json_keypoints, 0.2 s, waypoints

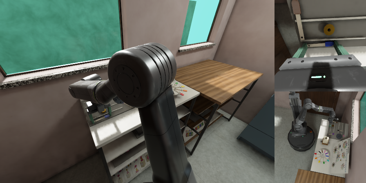R 88 512 21, 0 0 -100, 97 -22 0, 91. Base. Head 42 34. Camera -105 62 496, 62 56 -55, 67 -74 0
{"arm": {"points": [88.2, 512.0, 140.6, 34.4, 524.0, 20.5, 142.3, 499.4, 20.7]}, "base": [0.0, 0.0, 0.000], "head": [0.735, 0.586]}

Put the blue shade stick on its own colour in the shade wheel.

{"arm": {"points": [88.3, 512.1, 143.8, 39.2, 523.0, 23.7, 137.7, 500.5, 23.9]}, "base": [-0.1, 0.0, 0.000]}
